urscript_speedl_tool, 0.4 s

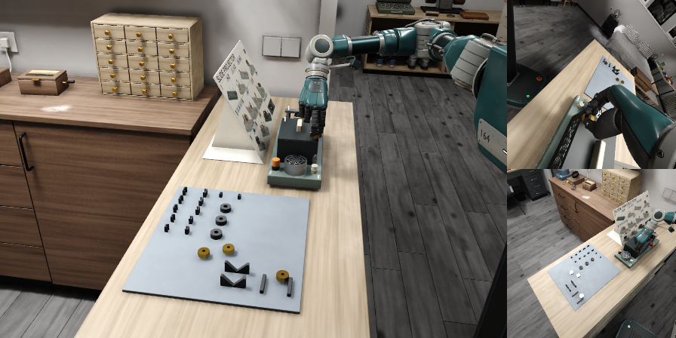R 189 554 1220, -2 100 -1, -14 -1 -99, 8, tips 16 38 123, 23 58 124, 6 65 125, -10 41 58, -21 39 53. Base. Camera 695, 1 49 87, 100 -2 0

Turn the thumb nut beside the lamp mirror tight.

speedl(in_tool([-0.003, 0.002, 0.006, 0.00, -0.02, 0.56]), a=5)
rq_move(255)
set_thumb([0.000, 0.000, 0.000])
set_index([0.000, 0.000, 0.000])
set_middle([0.000, 0.000, 0.000])
set_ring([0.000, 0.000, 0.000])
set_little([0.000, 0.000, 0.000])
set_base([-0.001, 0.000, -0.002])
